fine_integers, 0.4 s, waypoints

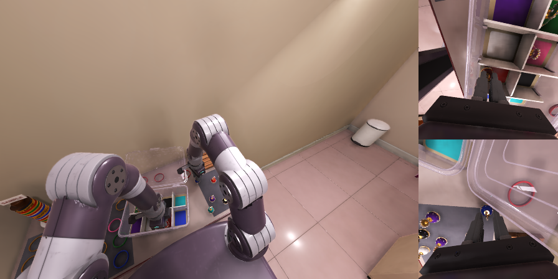R 433 -166 890, 1 0 -100, 96 27 1, 24. L 281 63 900, -1 1 -100, 95 -30 -1, 11. Base. Camera 16 -37 1615, 64 -32 -70, -44 -90 0
43291,-16551,88996,18952,24992,81,2444,28114,6327,89958,-25292,-18465,76,1090,0,0,0

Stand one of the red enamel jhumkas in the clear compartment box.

43326,-16507,88553,18943,24978,106,2444,28117,6334,88897,-25305,-18478,60,45,0,-4,1
